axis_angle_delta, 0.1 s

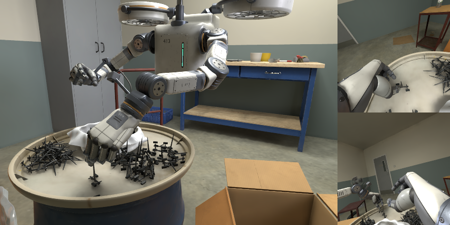R 442 -152 882, 42 86 -31, 78 -17 60, 14, tips 15 26 124, 15 67 125, 6 43 74, -10 40 66, -22 39 60. L 649 75 725, -2 -41 -91, -100 1 1, 10, tips 14 -29 125, 15 -64 125, 6 -43 74, -10 -40 66, -22 -39 59. Camera 999 457 972, -85 -45 -26, -47 88 1

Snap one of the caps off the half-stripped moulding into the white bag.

right position: 0.0 0.0 0.0; gripper: 1.4; thumb: 0.0 0.0 0.0; index: 0.1 0.0 0.0; middle: 0.0 0.0 0.0; ring: 0.0 0.0 0.0; little: 0.0 0.0 0.0
left position: 0.1 -0.5 -1.1; rotation: 0.37 -0.21 0.90 0.1; thumb: 0.0 0.0 0.0; index: -0.1 -0.1 0.1; middle: 0.0 0.0 0.1; ring: 0.0 0.0 0.1; little: 0.0 0.0 0.0
